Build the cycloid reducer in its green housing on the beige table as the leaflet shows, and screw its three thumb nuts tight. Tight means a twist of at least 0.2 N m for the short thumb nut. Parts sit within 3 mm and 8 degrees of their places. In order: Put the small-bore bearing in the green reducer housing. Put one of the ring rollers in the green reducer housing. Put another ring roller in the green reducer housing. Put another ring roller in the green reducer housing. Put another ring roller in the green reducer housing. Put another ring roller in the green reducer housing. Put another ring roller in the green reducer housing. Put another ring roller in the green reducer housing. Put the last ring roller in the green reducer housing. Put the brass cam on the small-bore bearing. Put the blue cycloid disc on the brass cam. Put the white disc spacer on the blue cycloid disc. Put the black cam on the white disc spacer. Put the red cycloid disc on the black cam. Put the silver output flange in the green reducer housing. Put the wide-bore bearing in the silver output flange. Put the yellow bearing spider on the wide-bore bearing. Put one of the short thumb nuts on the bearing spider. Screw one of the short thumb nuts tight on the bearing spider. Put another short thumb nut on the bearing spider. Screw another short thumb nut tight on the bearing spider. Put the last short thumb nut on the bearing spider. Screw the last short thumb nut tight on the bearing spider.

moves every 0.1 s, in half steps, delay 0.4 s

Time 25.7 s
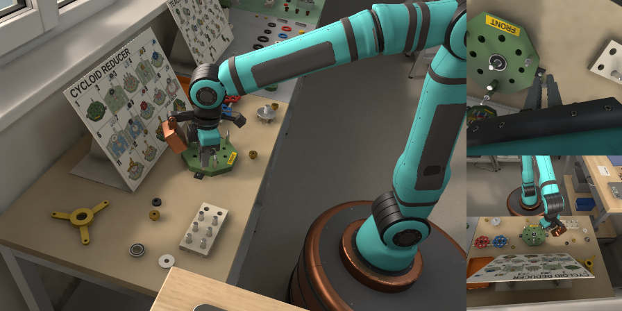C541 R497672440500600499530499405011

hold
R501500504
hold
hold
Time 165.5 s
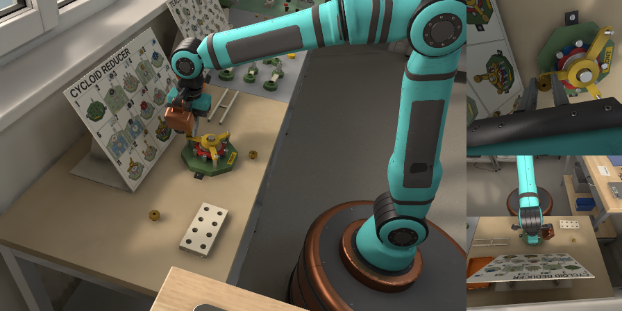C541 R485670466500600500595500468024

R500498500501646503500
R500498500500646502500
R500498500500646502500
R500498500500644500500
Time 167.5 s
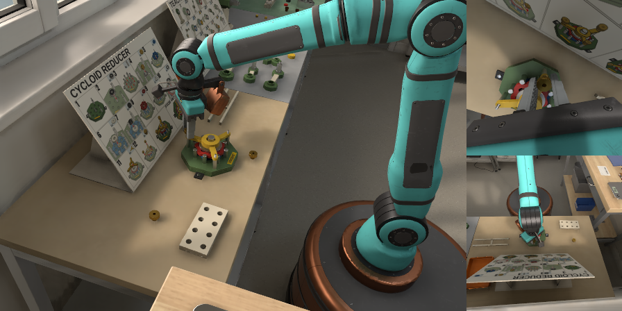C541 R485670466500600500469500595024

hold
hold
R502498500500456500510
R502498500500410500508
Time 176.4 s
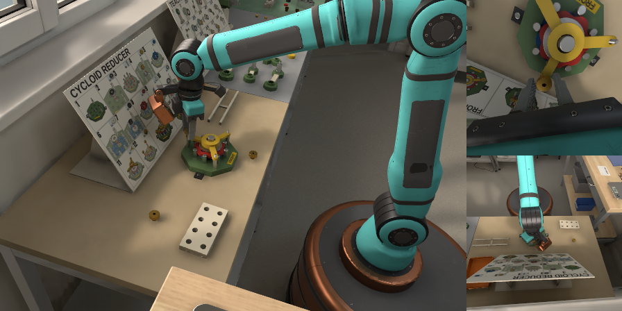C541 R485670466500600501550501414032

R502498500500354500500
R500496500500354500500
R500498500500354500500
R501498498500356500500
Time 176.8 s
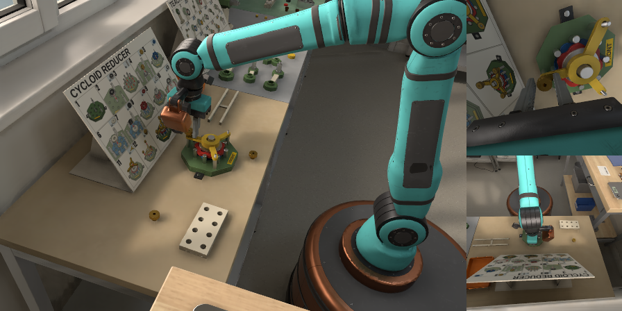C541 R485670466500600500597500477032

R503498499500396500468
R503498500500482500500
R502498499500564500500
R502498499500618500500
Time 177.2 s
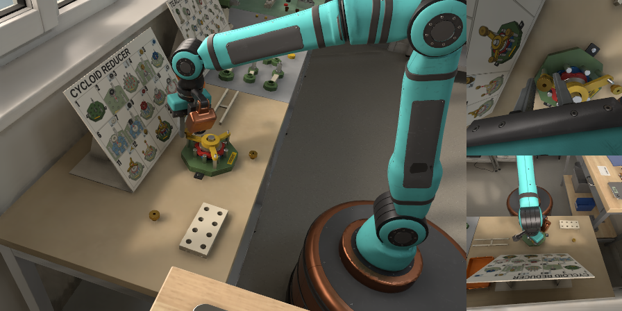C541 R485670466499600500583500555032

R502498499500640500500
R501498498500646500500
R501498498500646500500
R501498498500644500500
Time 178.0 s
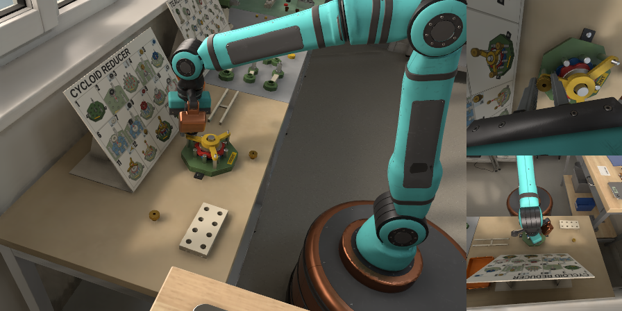C541 R485670466500600500600500508024

R500498500501646501500
R500498500502646501500
R500498500502646501500
R500498500500644500500
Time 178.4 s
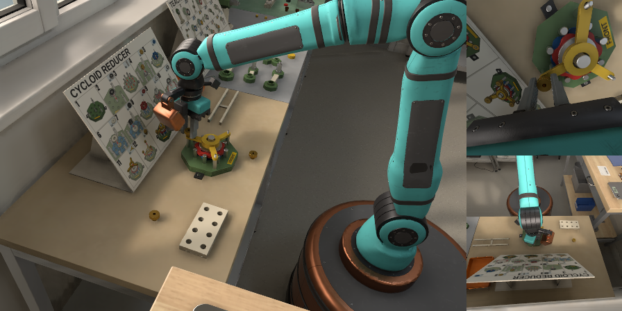C541 R485670466500600500581500441024

R500498500500644500500
R500498500500644502500
R500498500501646502500
R500498500501646502500
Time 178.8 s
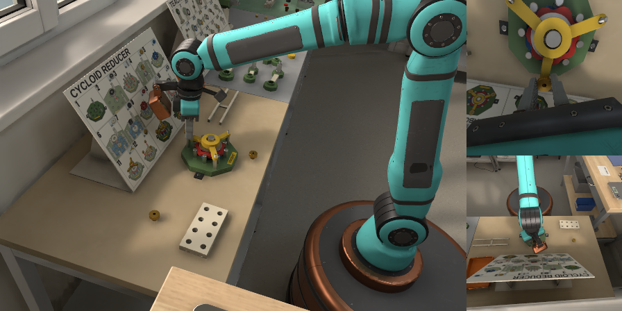C541 R485671466500600500502500400024

R500498500500646500500
R500498500500646500500
R500498500500646500500
R500498500500646500500
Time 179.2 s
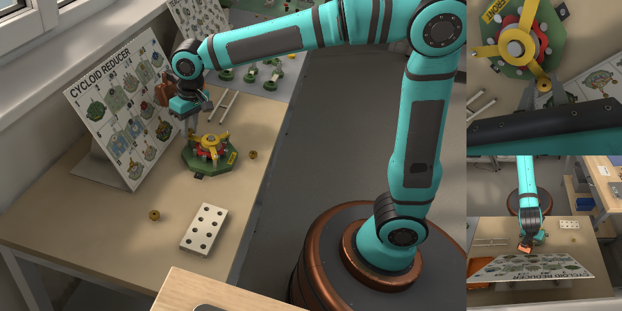C541 R485671466500600500429500429024

R500498500500644500500
R500498500500644500500
R500498500500644500500
R501498502500646500500
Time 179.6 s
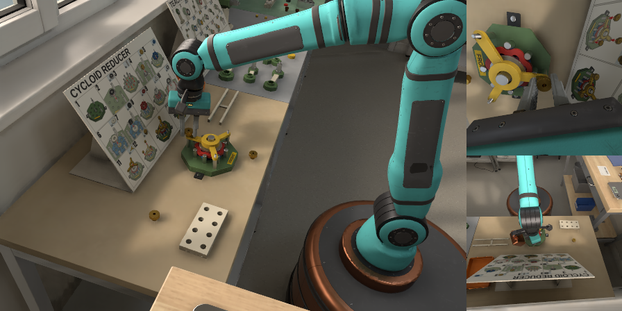C541 R485671466500600500400500493024

R501498501500644500500
R502498501500610500500
R502498501500564500500
hold
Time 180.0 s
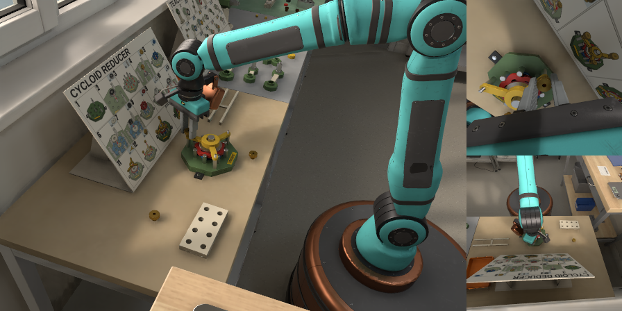C541 R485671466500600500434500575024

hold
R502498500500502500500
hold
hold
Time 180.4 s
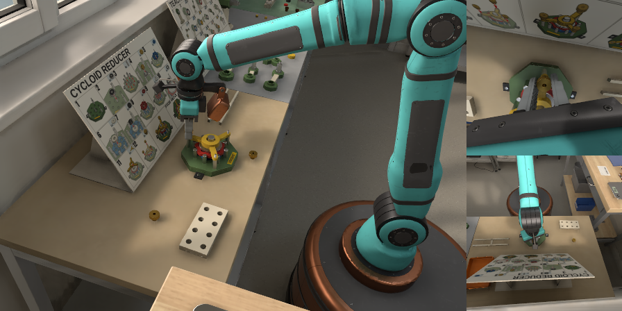C541 R485671466500600500490500600024

R502498500500454500510
R502498500500406500508
R502496500500368500500
R500496498500356500500
R501496498500352500500
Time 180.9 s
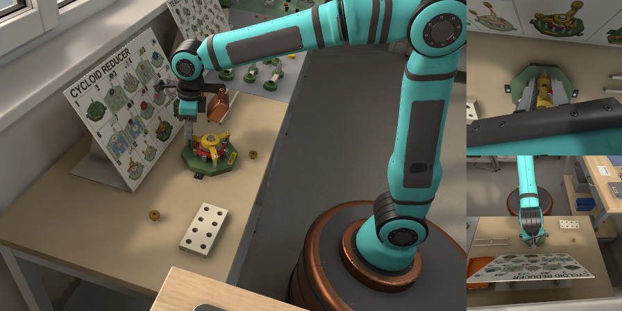C541 R485671466500600501497499600024

R501498498500350500500
R503498500500350500500
R503498501500350500500
R502498499500350500500
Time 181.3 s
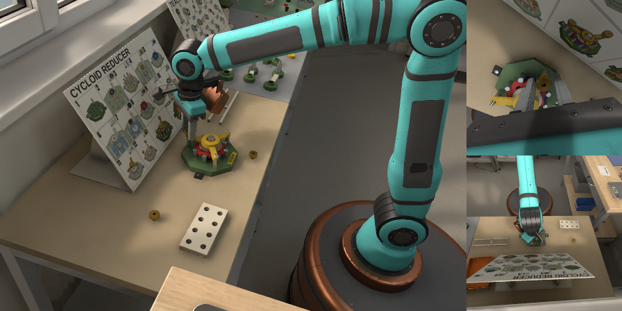C541 R485671466500600500450500587032

R502498500500350500500
R500498500500350500500
R502498501499352502500
R502498501499352502500
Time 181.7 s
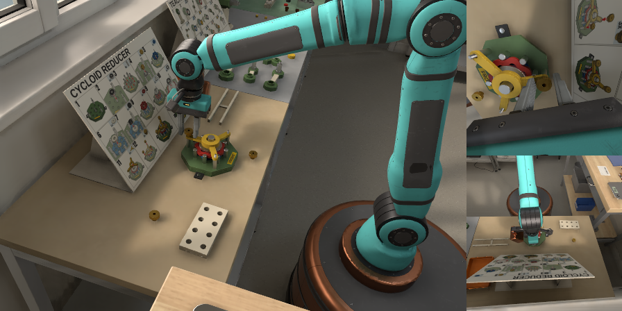C541 R485671466500600500401500511032

R503496500499366501468
R502496499500444500500
R502496499500534500500
R502498499500606500500
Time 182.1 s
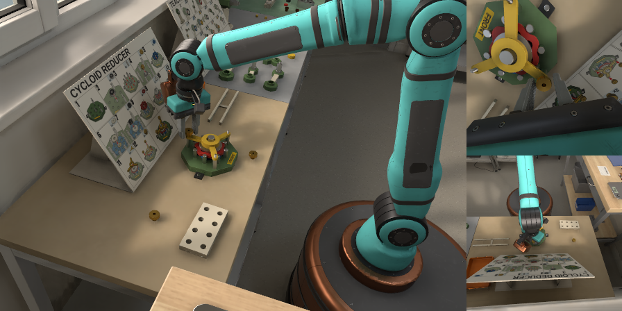C541 R485671466500600500426500433032

R502498499500638500500
R502498499500648500500
R501498499500650500500
R500498500500648500500
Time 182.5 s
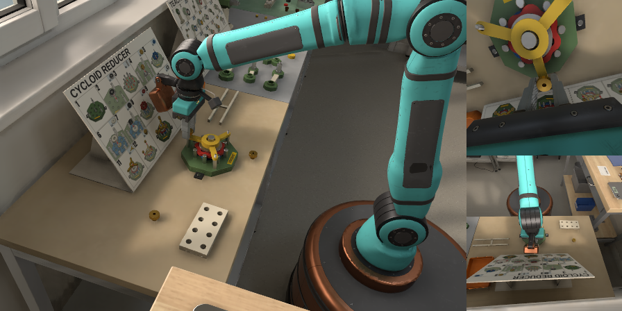C541 R485671466500600500461500408024

R500498500500648500500
R500498500500650500500
R500498500500650500500
R500498500500650500500
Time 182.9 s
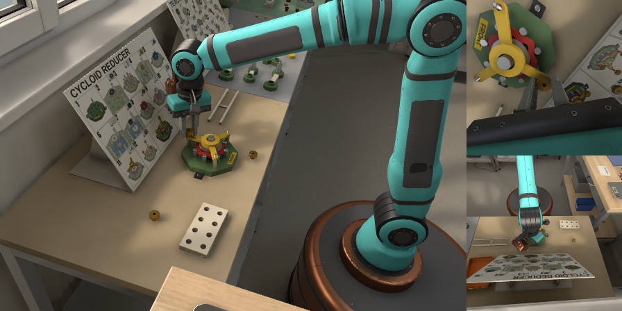C541 R485671466500600500407500463024

R500498500500650500500
R500498500500650500500
R500498500500634500500
R500498500500558500500
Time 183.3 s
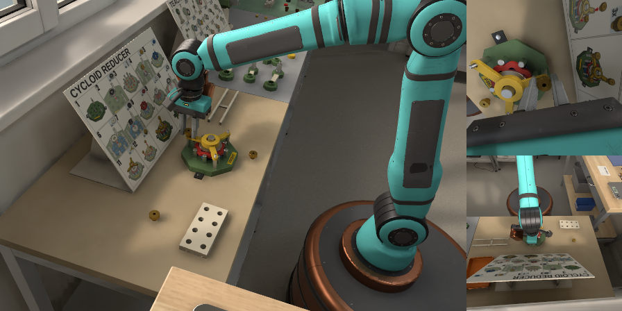C541 R485671466500600500406500534024

R500496500500468500510
R502496500500398500508
R502498500500366500500
R503498499500356500500
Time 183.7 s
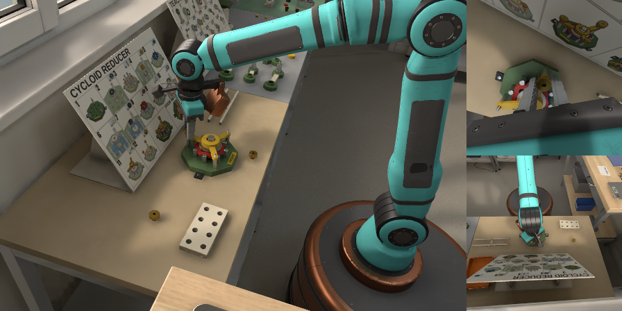C541 R485671466500600500471500596024

R501498498500354500500
R501498499500354500500
R502498499500354500500
R502498499501354502500
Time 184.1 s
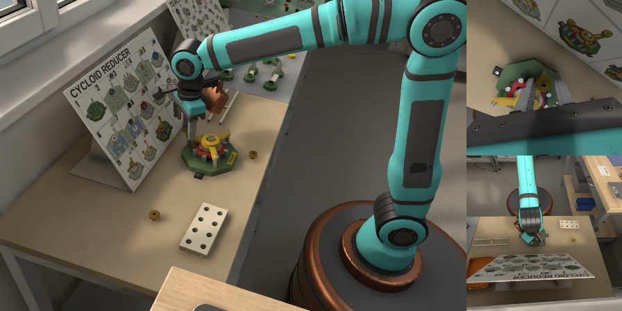C541 R485671466500600500443500582032

R502496500500354502500
R502496500500354502500
R502496501500354500500
R502498501500354500500
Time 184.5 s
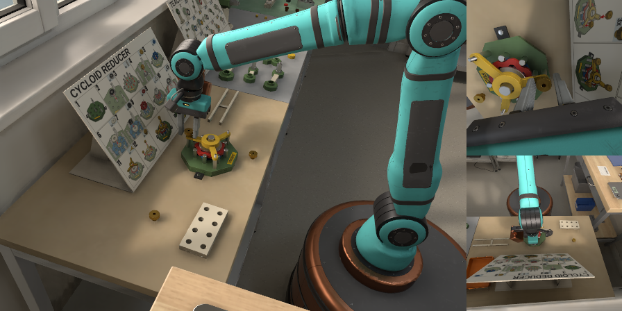C541 R485671466500600500401500514032

R502498501500356500500
R502498499500356500500
R502498499500356500500
R502498499500354500500
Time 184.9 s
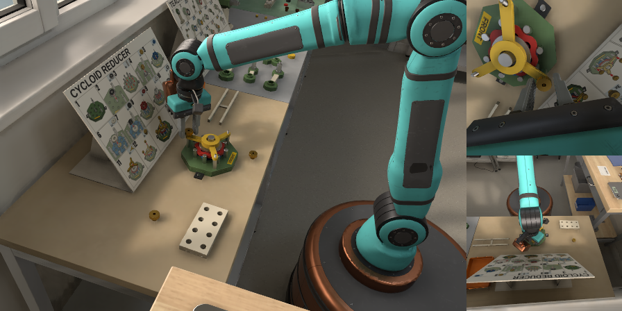C541 R485671466500600500422500437032

R502498500500354500500
R502498500500354500500
R502496501500354500500
R502496501500370500468
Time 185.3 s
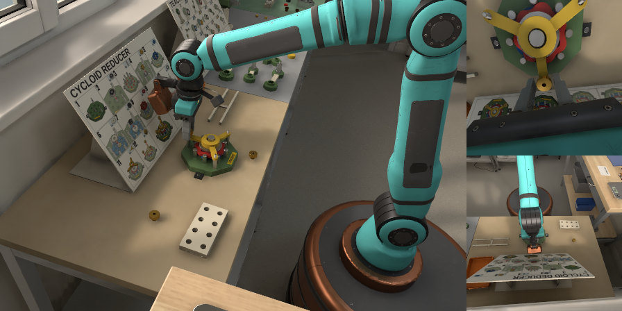C541 R485671466500600500492500400032

R500496500500446500500
R500498500498536501500
R502498499498606501500
R502498499498638501500
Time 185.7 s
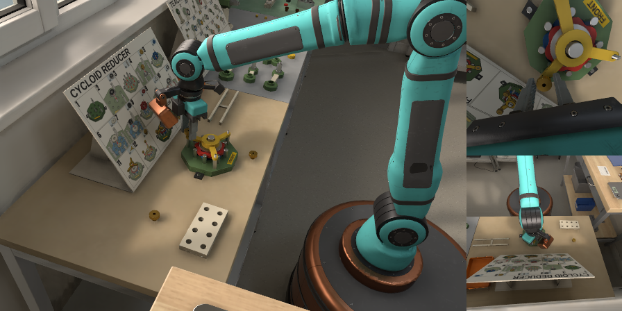C541 R485671466500600501567501426032

R500498500500648500500
R500498500500650500500
R502498501500650500500
R502498500500652500500
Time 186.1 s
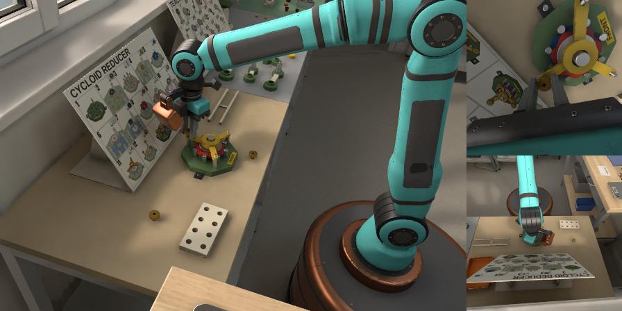C541 R485671466500600500571501430024

R502498500500650500500
R502498500500642500500
R502498499500604500500
hold
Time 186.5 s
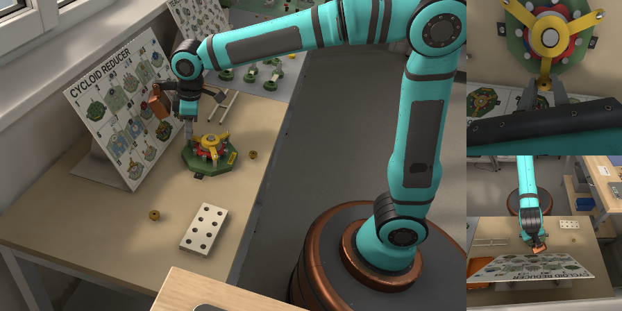C541 R485671466500600500497500400025

hold
hold
hold
R501498498500502500500
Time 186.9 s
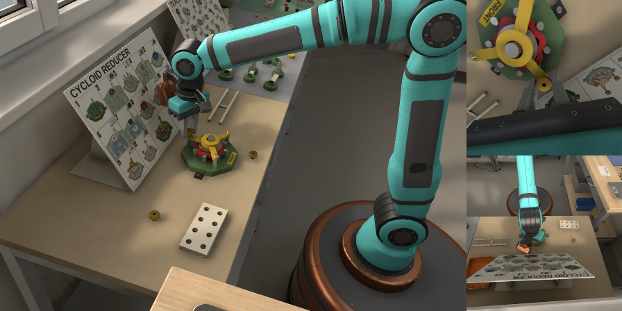C541 R485671466500600500427500431025

hold
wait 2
R500502500500516500500
R500504500500532500500
R500506500500544500500
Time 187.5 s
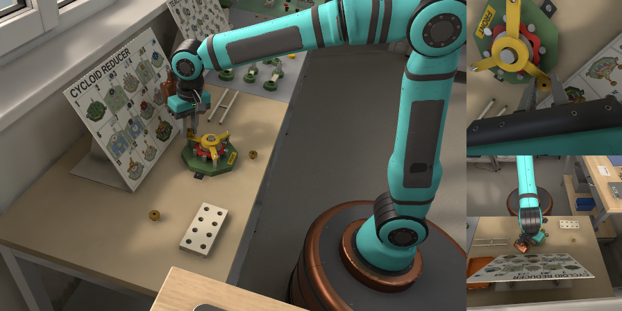C541 R485671466500600500421500439024

R501506498500550500500
R501504498500550500500
R501504498500550500500
R501502498500550500500
R501502498500550500500
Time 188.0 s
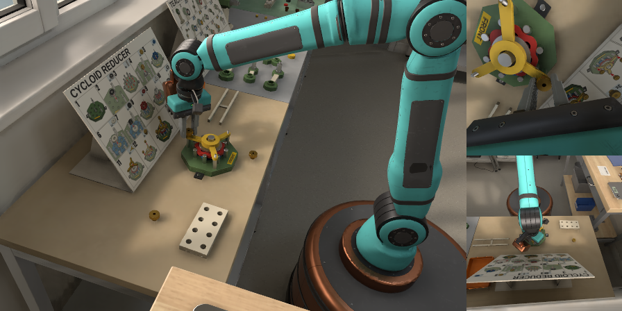C541 R485671466500600500414500449024

R501502498500552500500
R500502500500552500500
R500500500500552500500
R500500498500550500500
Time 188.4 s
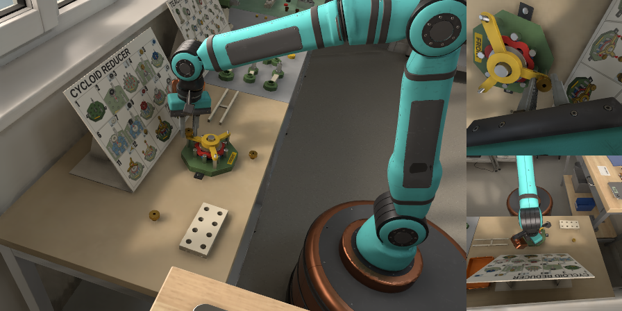C541 R485671466500600500403500474024

R502500498500550500500
R500500498500550502500
R500500498500550502500
R500500498500552502500
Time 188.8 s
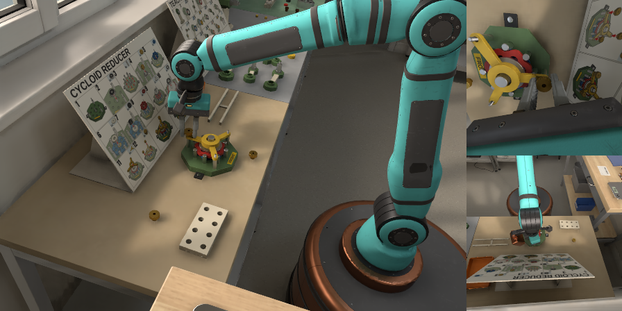C541 R485671466500600500400500502024

R499500498500552500500
R499500498500552500500
R500500500500550500500
R500500500500550500500
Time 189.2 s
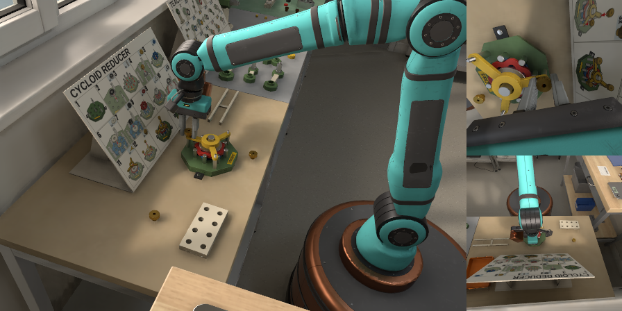C541 R485671466500600500404500529024

R499500498500552500500
R499500498500552503500
R499500498500552503500
R499500499500550503500
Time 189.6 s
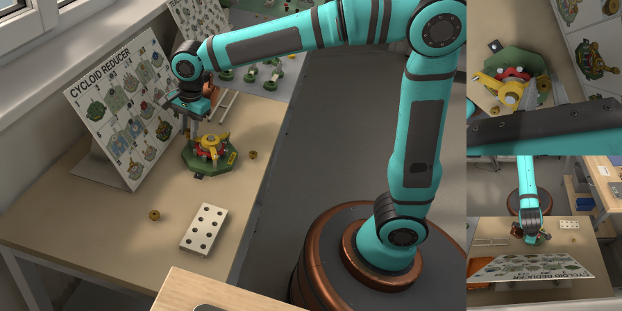C541 R485671466500600500414500551024

R499500499500552500500
R498500499500552500500
R500496500500552500500
R500494500499550502500
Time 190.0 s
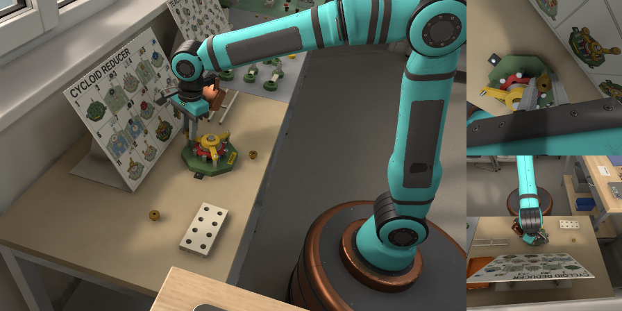C541 R485671466500600500434500575024

R502492501500550500500
R502492501500548500500
R502492501500536500500
hold
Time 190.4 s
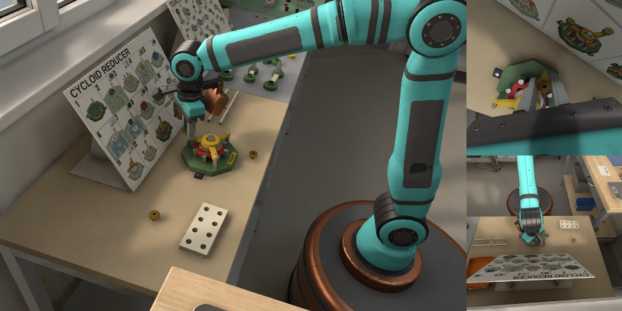C541 R485671466500600500457500590024

hold
R502494500
hold
hold
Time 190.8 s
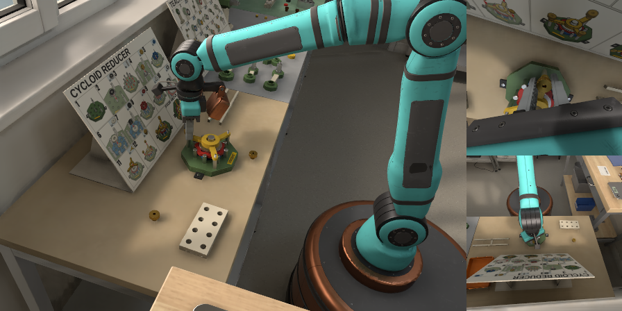C541 R485671466500600500482500598024

R502494500500500500512
hold
hold
hold
R501488496500498500504
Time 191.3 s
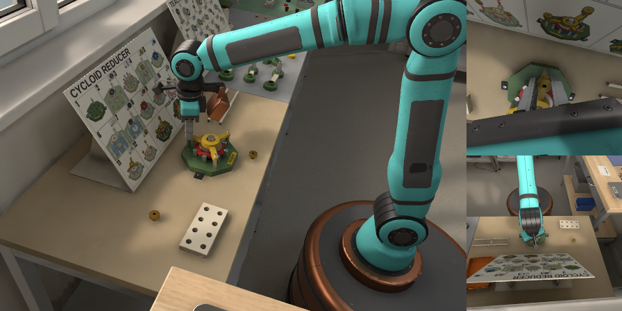C541 R485671466500600500485500599024

R500466488500492500500
R495448465500470500500
R489444433500440500500
R482456409500408500500
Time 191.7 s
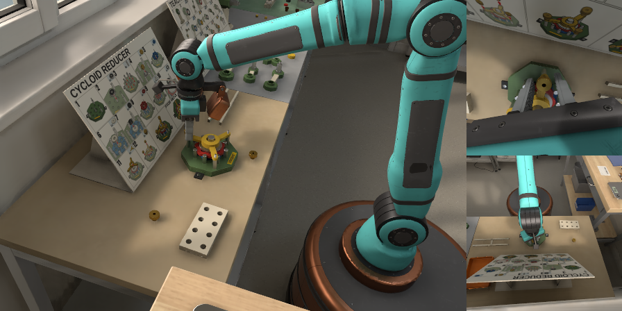C541 R485671466500600500485500599040

R479476396500382500500
R479494396500366500500
R480506400500360500500
R481510408499358501500
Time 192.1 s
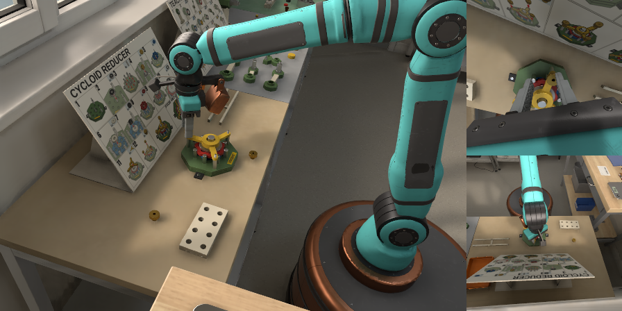C541 R484664460500600500466500594040

R484514412498356501500
R486516417498356501500
R484520417500356500500
R483524418500356500500
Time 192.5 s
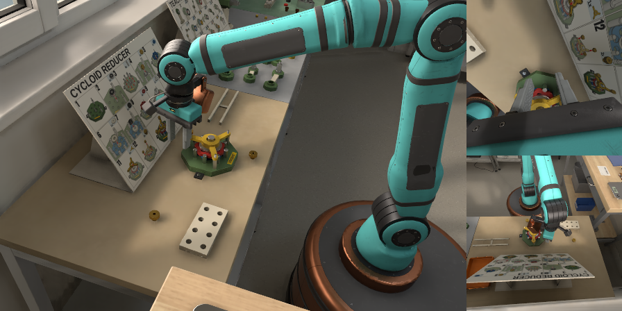C541 R480663443500600501412500547040

R484526416500356500500
R483530411497358501500
R483534404497362500500
R483538402499376501500
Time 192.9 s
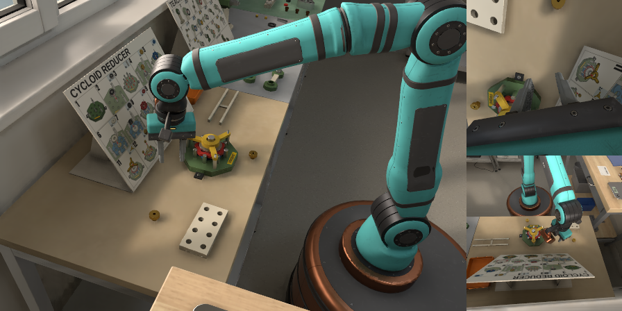C541 R477665431500600501402500478040

R482540403498398501500
R484538416498426501500
R487536433498456500500
R492526455500478500500
